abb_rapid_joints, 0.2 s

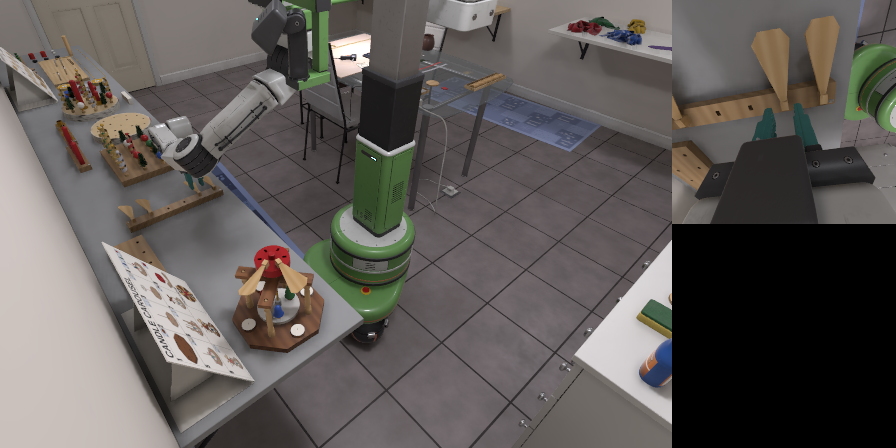R joints -4 61 104 94 -60 -83 -7, 575 -311 839, 0 4 -100, -100 0 0, 28. Torso joints 515. Base. Camera 952 977 1718, -48 -58 -66, -78 63 1
MoveAbsJ [-3.9,61.0,103.7,94.4,-60.2,-82.9,-6.9], vmax, fine, tool0;
g_MoveTo 28.3;
Set_torso [515.4];
Set_base [0.0,0.0,0.0];

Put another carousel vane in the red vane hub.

MoveAbsJ [-3.6,59.4,104.5,91.8,-59.2,-81.4,-5.6], vmax, fine, tool0;
Set_base [0.0,0.1,0.0];
